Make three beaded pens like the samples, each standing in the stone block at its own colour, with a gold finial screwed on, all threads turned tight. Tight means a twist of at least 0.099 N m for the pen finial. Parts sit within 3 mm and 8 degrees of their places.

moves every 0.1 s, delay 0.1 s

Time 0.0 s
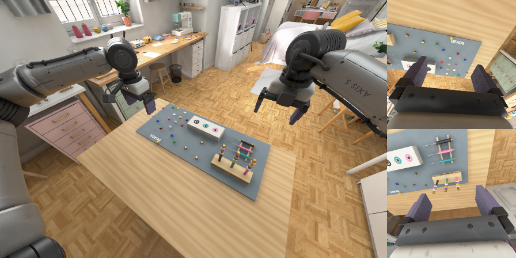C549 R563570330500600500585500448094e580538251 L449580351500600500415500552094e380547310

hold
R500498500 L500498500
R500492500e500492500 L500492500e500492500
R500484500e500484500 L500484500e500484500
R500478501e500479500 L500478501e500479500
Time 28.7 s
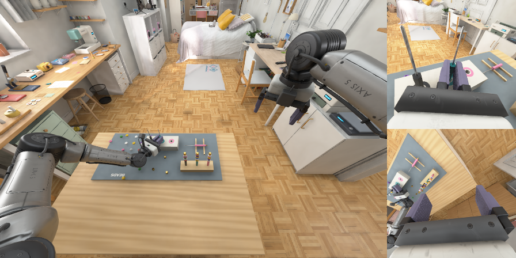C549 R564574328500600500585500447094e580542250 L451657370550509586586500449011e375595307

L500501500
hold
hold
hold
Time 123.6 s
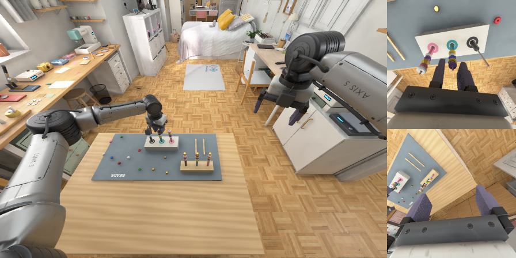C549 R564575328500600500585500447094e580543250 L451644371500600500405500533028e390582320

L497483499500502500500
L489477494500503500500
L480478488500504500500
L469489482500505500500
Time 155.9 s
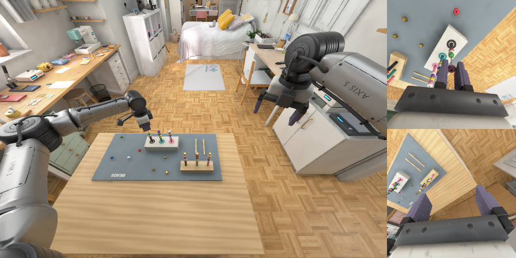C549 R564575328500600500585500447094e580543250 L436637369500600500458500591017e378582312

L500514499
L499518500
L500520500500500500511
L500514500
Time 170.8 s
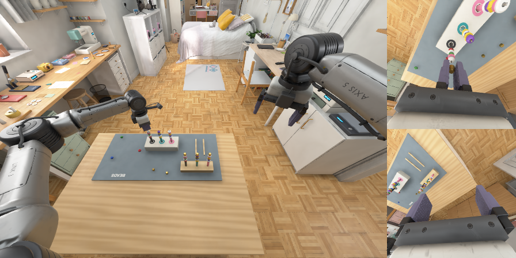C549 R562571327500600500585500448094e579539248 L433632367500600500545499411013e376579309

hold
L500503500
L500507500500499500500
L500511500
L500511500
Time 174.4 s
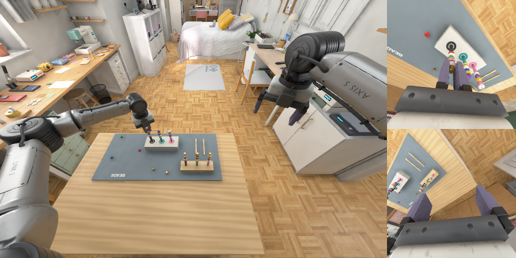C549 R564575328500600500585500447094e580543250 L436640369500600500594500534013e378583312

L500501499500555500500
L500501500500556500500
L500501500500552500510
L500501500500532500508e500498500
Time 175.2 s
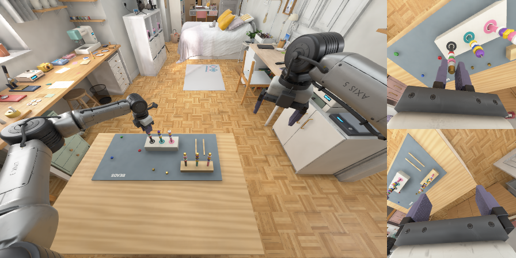C549 R564575328500600500585500447094e581543250 L436640369500600500578500438021e378583312

L500499500500496500500
L500499500500476500500
L500500500500456500500
L500500500500447500500
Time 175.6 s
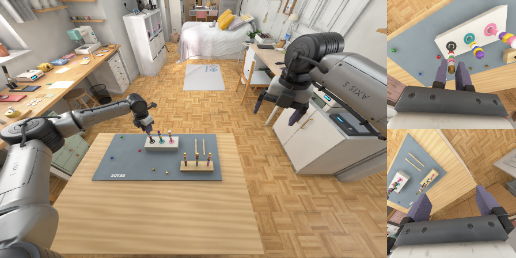C549 R564575328500600500585500447094e581543250 L436640369500600500591500459021e378583312

L500500500500445500500e500499500
L500500500500444500500
L500500500500444500500
L500500500500445500500
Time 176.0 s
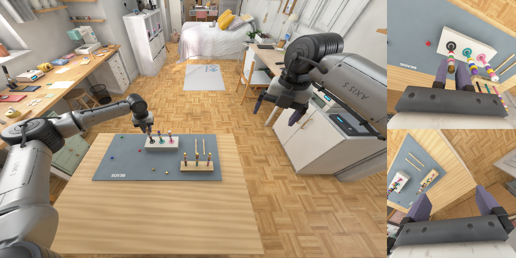C549 R562572327500600500585500448094e579539248 L433637367501600500592499540021e376580309

L500500500500445500500e499497500
L500500500500445500500
L500499500500444500500
L500500500499444500500
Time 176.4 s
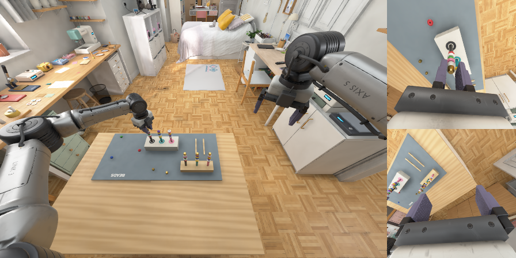C549 R563575328500600500585500447094e580543250 L436639369500600501533499594021e378582312

L500501500499445500500
L500500500500445500500
L500500500500445500500
L500500500500445500500e500498500
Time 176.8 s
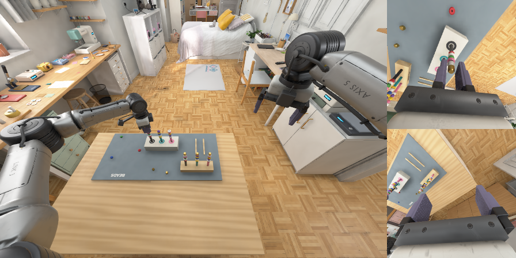C549 R564575328500600500585500447094e580543250 L436640369500600501452500588021e378583312

L500500500499445500500
L500500500500444500500
L500500500500445500500
L500500500500445500500
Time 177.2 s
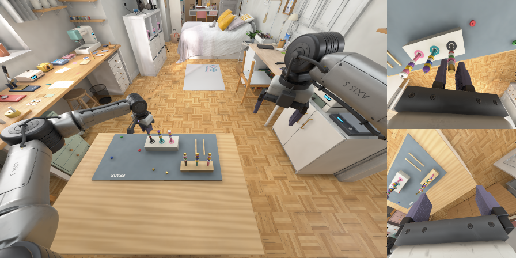C549 R564575328500600500585500447094e580543250 L436640369500600500403500524021e378584312

L500500500499444500500
L500500500500444500500e500499500
L500500500500444500500
L500500500500445500500
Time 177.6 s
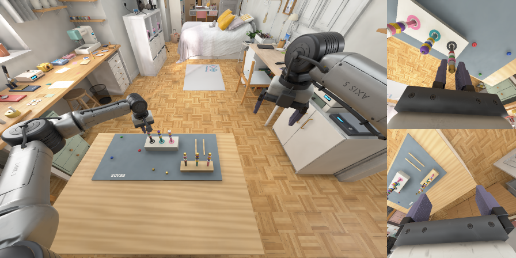C549 R564575328500600500585500447094e581543250 L436640369500600500417500444021e378584312

L500500499500445500500
L500500499500445500500e499497500
L500500500500445500500
L500499501500445500500
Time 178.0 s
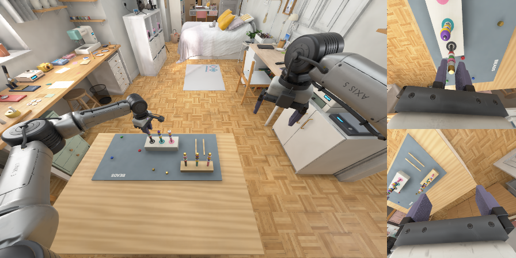C549 R562572327500600500585500448094e579540248 L434636367500600500487500401021e376580309

L500500500500448500500
L500501500500468500500
L499501500500489500500
L500500500500498500500
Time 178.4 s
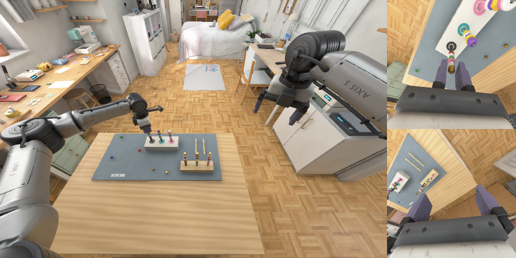C549 R564575328500600500585500447094e580543250 L436640369500600500544500410021e378584312

L500499500500500500479
hold
L500500500
hold
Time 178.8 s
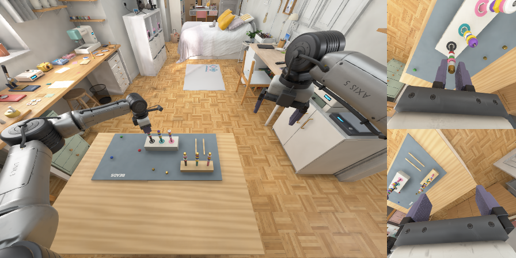C549 R564575328500600500585500447094e580543250 L436639369500600500544500410021e378584312

hold
hold
hold
hold
L500500500500523500500
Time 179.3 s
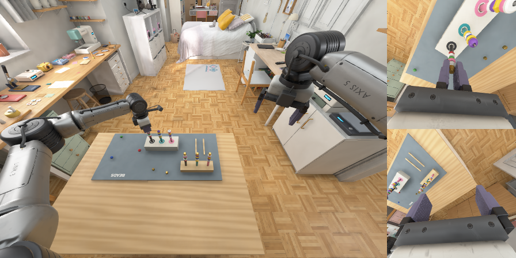C549 R564575328500600500585500447094e580543250 L436640369500600500544500410013e378584312

L500500500500546500500
L500500500500554500500e500497500
L500500500500555500500
L500500500500555500500
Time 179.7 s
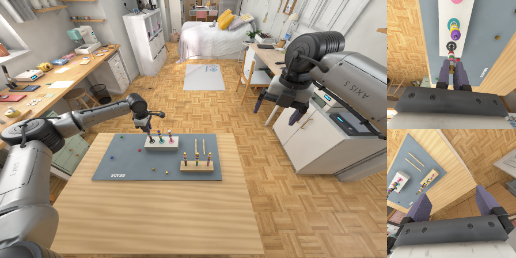C549 R564575328500600500585500447094e581543250 L436640369500600500471500404013e378583312

L500500500500556500500
L500500500500556500500
L500500500500556500500
L500500500500555500500e500498500
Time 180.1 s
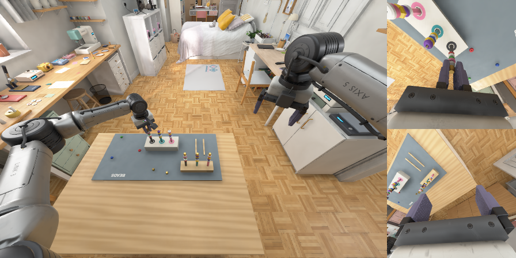C549 R564575328500600500585500447094e581543250 L436640369500600500409500457013e378584312

L500500500500555500500
L500500501500556500500
L500500500500556500500
L500500500500555500500
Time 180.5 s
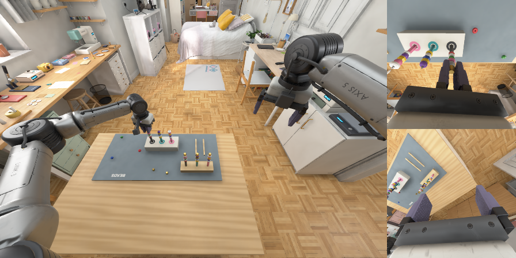C549 R562572327500600500585500448094e579539248 L433637367500600500407500537013e376581309

L500500500500555500500e499496500
L500500500500555500500
L500500500500556500500
L500500500500556499500
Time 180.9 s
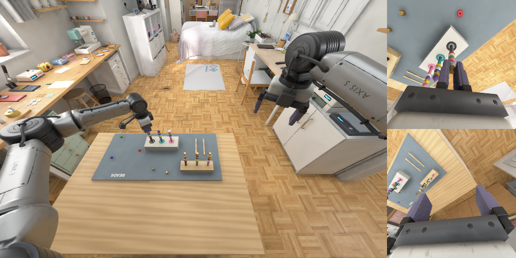C549 R564574328500600500585500447094e580543250 L436640369500600500466500594013e378583312

L500500500500555499500
L500500500500555500500
L500500500501556500500e500498500
L501500500500556500500
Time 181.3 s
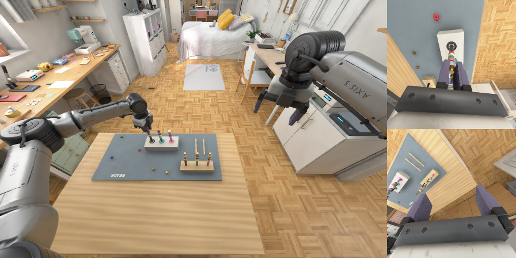C549 R564575328500600500585500447094e580542250 L435640369500600500547500588013e378583312

L500500500500555500500
L500500500500555499500
L500500500500555499500
L500500500500555500500e501498501
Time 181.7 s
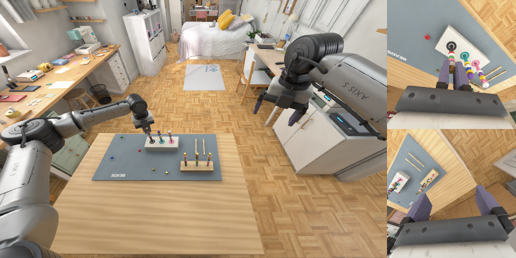C549 R562572327500600500585500448094e579539248 L433637367500600500597500526013e376580309

L500500500500556500500
L500500500500556500500
L500500500500552500510
L500500500500532500508
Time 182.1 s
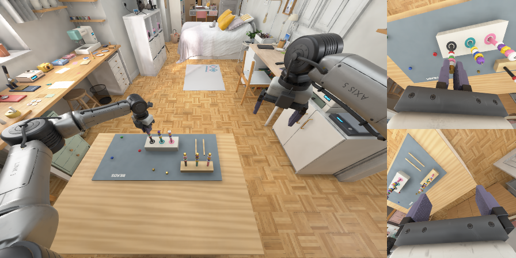C549 R562572327500600500585500448094e579539248 L433637367500600500585500447013e376580309

L500500500500511500500
hold
hold
hold
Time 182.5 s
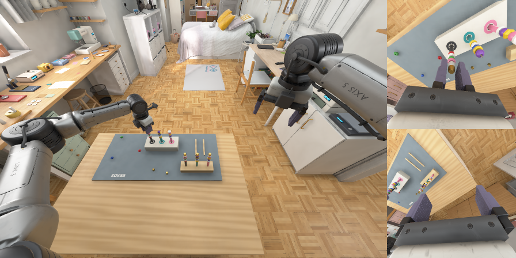C549 R562572327500600500585500448094e579539248 L433637367500600500579500439021e376580309

L500500500500496500500
L500500500500477500500
L500500500500456500500e499496500
L500500500500447500500
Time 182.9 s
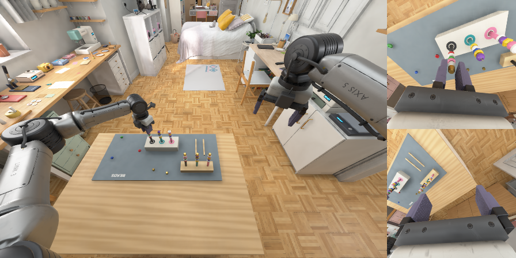C549 R562572327500600500585500448094e579539248 L433637367500600500595500468021e376579309

L500499500500445500500
L500500500500445500500
L500500500500444500500
L500500500500444500500
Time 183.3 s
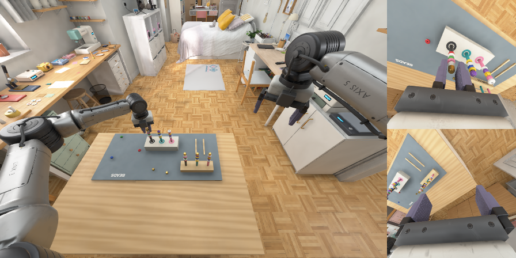C549 R564575328500600500585500447094e580543250 L436640369500600500588500548021e378583312

L500500500500444500500
L500500500500445500500e500498500
L500500500500445500500
L500500500500444500500
